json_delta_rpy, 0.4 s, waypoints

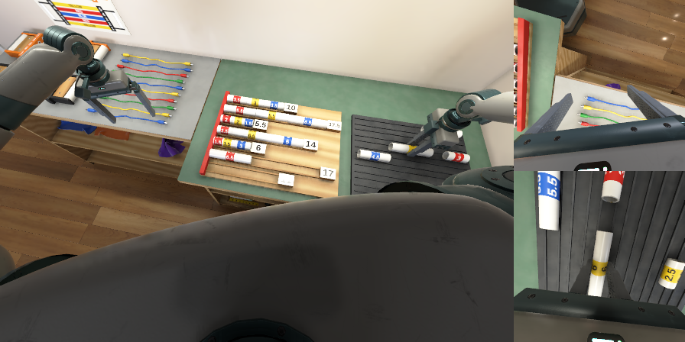R 354 -693 834, 0 0 -100, -92 38 0, 32. L 648 328 948, 0 0 -100, 0 100 0, 128. Base. Head -12 68. Camera 111 -14 1532, 37 -8 -93, -21 -98 0

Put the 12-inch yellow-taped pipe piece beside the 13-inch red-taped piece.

{"right": {"position": {"x": 1.4, "y": 14.8, "z": 39.6}, "rotation": {"roll": -0.1, "pitch": 0.0, "yaw": 0.0}, "grip": 0.17}, "left": {"position": {"x": -0.1, "y": 0.2, "z": -0.1}}, "head": {"pan": 0.2, "tilt": 0.0}}
